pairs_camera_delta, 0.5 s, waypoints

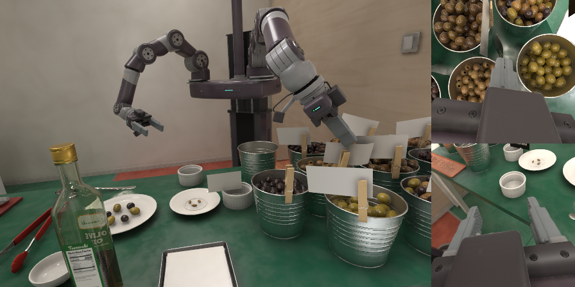R -257 -57 970, 76 45 -48, -63 28 -73, 68. L 292 -11 521, 65 75 10, -40 46 -79, 0. Camera 376, -7 -95 -29

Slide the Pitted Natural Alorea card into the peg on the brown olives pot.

R: position x=+0 y=+0 z=+0 rotation rx=-0.1 ry=+0.0 rz=+0.0 | L: position x=+0 y=+5 z=+2 rotation rx=+0.0 ry=+0.0 rz=+0.1
